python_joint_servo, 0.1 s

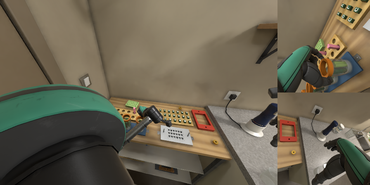R joints 83 36 -75 96 -126 81 -122, 562 -92 300, 0 0 -100, 100 0 0, 96, tips 15 -12 123, 21 106 124, 4 106 125, -13 107 122, -28 104 102. L joints -10 13 0 128 -31 -102 23, 322 374 117, -30 36 -88, -77 -64 0, 37, tips 15 -12 124, 15 -82 126, 6 -45 63, -10 -43 56, -22 -41 51. Torso joints 414. Base. Head 51 34. Camera 59 69 612, 52 64 -57, 78 -63 -1
right.servo_j([1.454, 0.622, -1.316, 1.669, -2.203, 1.416, -2.125])
right.gripper.move(0.096)
right.move_thumb(0.015, -0.012, 0.123)
right.move_index(0.021, 0.106, 0.124)
right.move_middle(0.004, 0.106, 0.125)
right.move_ring(-0.013, 0.107, 0.122)
right.move_little(-0.028, 0.104, 0.102)
left.servo_j([-0.179, 0.228, 0.002, 2.239, -0.546, -1.787, 0.394])
left.gripper.move(0.037)
left.move_thumb(0.015, -0.012, 0.124)
left.move_index(0.015, -0.082, 0.126)
left.move_middle(0.006, -0.045, 0.063)
left.move_ring(-0.010, -0.043, 0.056)
left.move_little(-0.022, -0.041, 0.051)
torso.move(0.414)
base.move(0.000, 0.000, 0.000)
head.move(0.888, 0.599)

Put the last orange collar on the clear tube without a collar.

left.servo_j([-0.179, 0.228, 0.003, 2.240, -0.546, -1.787, 0.393])
left.gripper.move(0.040)
left.move_thumb(0.015, -0.010, 0.124)
left.move_index(0.015, -0.084, 0.126)
left.move_ring(-0.010, -0.044, 0.055)
left.move_little(-0.021, -0.041, 0.052)
head.move(0.886, 0.600)
